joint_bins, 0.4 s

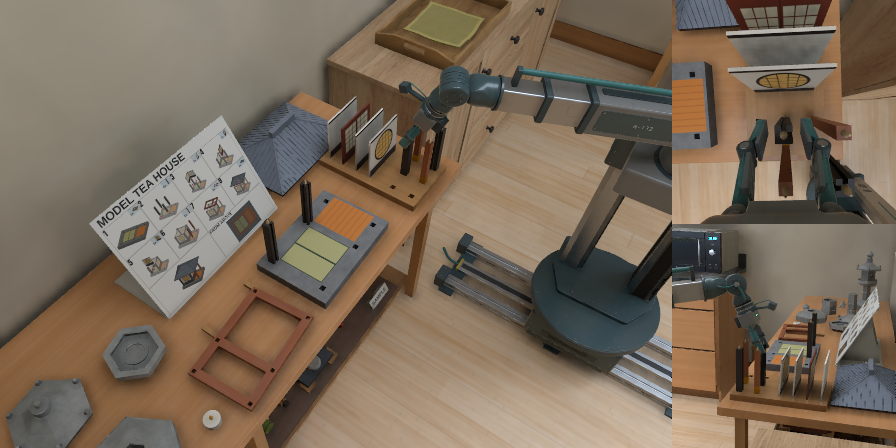R joints 62 96 80 79 -12 -74 30, 338 -640 162, 0 -42 -91, -100 2 0, 42. Torso joints 573. Base. Camera 1373 -176 1182, -52 -35 -78, -56 83 0

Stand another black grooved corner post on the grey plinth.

128 128 128 128 128 128 128 0 128 128 128 128
